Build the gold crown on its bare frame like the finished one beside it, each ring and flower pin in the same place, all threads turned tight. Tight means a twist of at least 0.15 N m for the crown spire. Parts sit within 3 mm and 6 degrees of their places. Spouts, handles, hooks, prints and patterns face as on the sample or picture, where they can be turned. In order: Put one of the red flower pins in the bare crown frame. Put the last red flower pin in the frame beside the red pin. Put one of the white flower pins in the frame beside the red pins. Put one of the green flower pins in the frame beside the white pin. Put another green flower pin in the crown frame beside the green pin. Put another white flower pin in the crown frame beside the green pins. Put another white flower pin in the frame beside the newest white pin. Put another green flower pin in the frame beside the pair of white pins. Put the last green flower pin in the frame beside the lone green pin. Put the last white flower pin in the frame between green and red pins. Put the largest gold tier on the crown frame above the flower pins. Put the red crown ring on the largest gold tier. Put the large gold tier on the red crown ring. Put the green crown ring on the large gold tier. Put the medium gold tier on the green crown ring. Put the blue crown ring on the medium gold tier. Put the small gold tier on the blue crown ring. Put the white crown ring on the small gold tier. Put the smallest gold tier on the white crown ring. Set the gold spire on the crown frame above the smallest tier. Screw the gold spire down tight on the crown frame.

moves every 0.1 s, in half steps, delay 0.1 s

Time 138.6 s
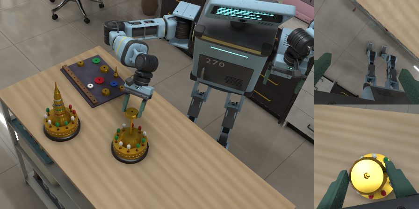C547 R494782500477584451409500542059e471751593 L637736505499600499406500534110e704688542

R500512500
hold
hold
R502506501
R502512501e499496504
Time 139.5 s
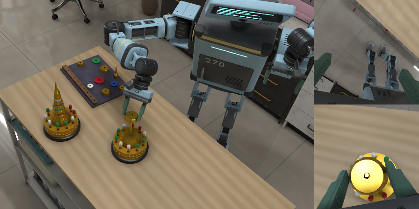C547 R494788500477584451409500542059e471752594 L637736505499600499406500534110e704687542

R500572500508500497500
R500584500
R502584501
R502578501
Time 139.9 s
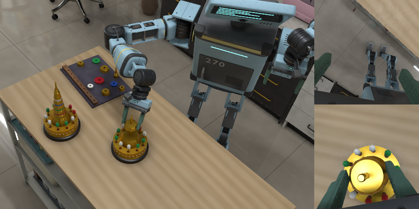C547 R494802500479587455409499542059e471758593 L637736505499600499406500534110e704687542

R500558500
R500536500
R502516501
hold
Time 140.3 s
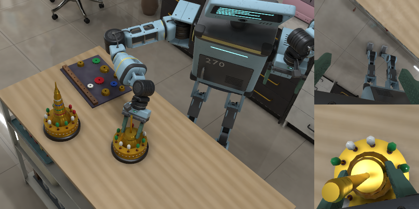C547 R494816500479587455409499542059e472763593 L637736505499600499406500534110e704687542

hold
hold
hold
R500502500500500500511
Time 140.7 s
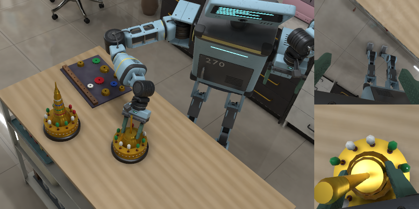C547 R494816500479587455409500542059e472763593 L637736505499600499406500534110e704687542

Re499494502
hold
hold
hold
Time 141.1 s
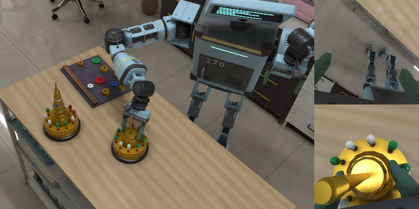C547 R494816500479587455409500542070e472763593 L637736505499600499406500534110e704687542

hold
R503486508
R507468519
R506448542
R502442565501500498494
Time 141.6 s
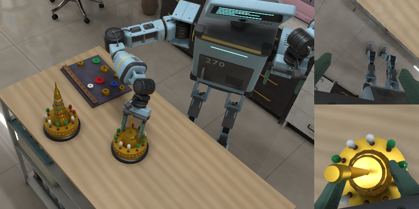C547 R495813502479587455409500542070e471762595 L637736505499600499406500534110e704687542

R486462583501502498500
R470492593500504500500
R459510597500504500500
R456518594500504500500
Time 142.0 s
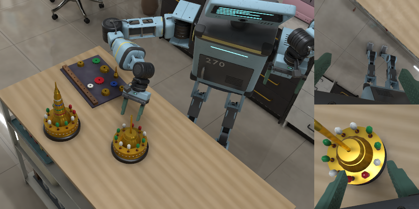C547 R492805519478587455410500544064e467758611 L637736505499600500406500534110e704687542

R455522593501504498500
R453522594501504498500
R455520596500506500500
R456522594500506500500
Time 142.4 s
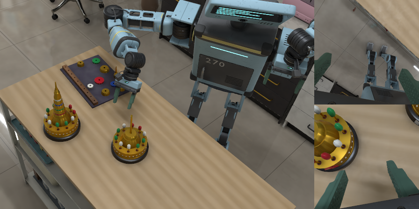C547 R482809540477587456411500546064e468756636 L637736505499600500406500534110e704687542

R456522591500504500500e536482602
R455520593500504500500
R456522594500504500500
R456524594502504501500
